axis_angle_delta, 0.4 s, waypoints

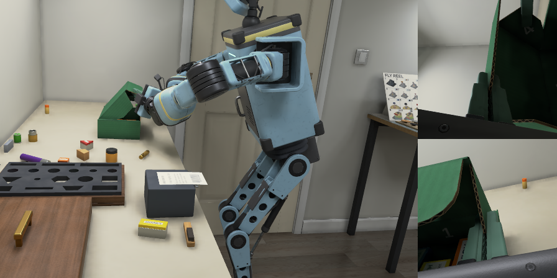R 561 -115 114, 99 11 -9, 11 -99 3, 2. L 514 68 175, 53 -83 17, 34 3 -94, 2. Base. Camera 397 1507 434, -12 -95 -28, -99 10 9

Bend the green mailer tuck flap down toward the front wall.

right position: -0.2 0.0 0.0; rotation: 0.45 -0.26 0.85 0.6; gripper: 0.0
left position: -0.1 0.1 0.8; rotation: -0.12 0.99 0.03 11.1; gripper: 0.0
base: 0.0 0.0 0.0
